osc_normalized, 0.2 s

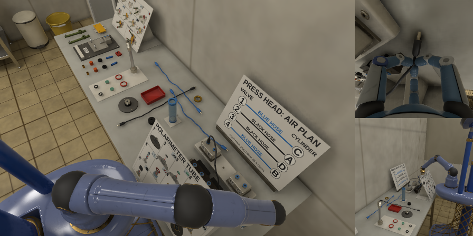R 500 -230 26, -15 35 -93, -86 -51 -5, 5, tips 0 -11 132, 10 5 132, -8 6 132. Base. Camera 201 -321 982, 30 51 -81, 86 -50 0

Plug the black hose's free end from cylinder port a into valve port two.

[0.001, 0.000, 0.066, 0.000, 0.000, 0.000, 1.00, 0.000, 0.000, 0.000, 0.007, 0.000, 0.008, -0.007, 0.006, 0.008, 0.000, 0.000, 0.000]
